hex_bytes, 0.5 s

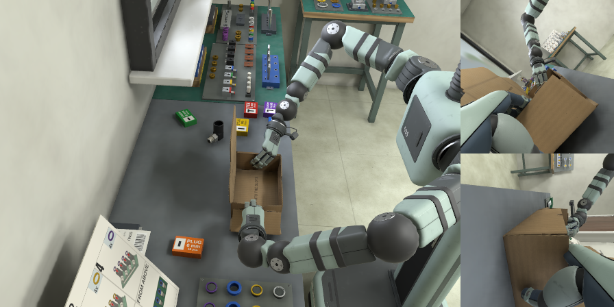R 115 909 996, -59 79 -18, 3 -20 -98, 5, tips 11 28 104, 18 45 105, 4 45 106, -11 47 102. L 94 874 720, 2 89 46, -3 46 -89, 81, tips 12 10 103, 18 -89 104, 3 -89 105, -11 -90 102. Base. Camera 936, 2 66 76, 100 -3 0

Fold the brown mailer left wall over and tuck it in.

800800800800800800FEC80080080080080080080080080080080080080180687F9987FE80E000800800800800800800800800800800800800800800800
